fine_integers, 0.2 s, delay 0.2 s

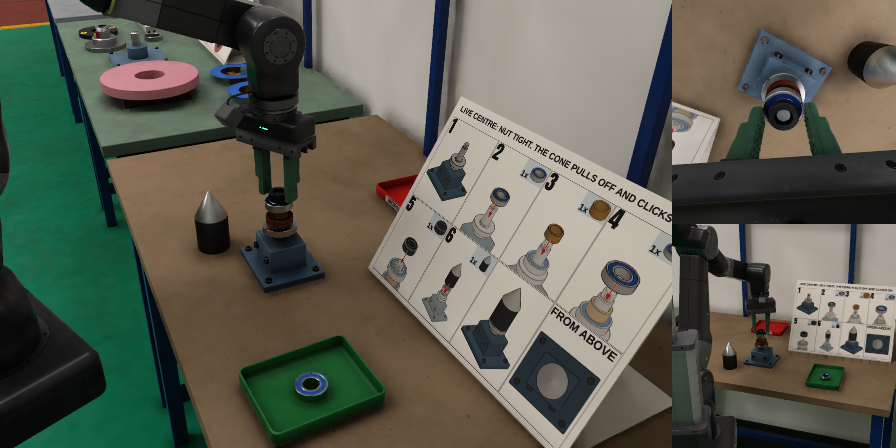R 444 -228 139, 0 0 -100, -16 99 0, 38. Base. Camera -135 -875 595, 63 58 -51, 68 -74 0
44361,-22817,13875,-2511,31283,69,3829,0,0,0

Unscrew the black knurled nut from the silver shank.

44363,-22806,13815,-2638,31280,81,29,17,7,-6
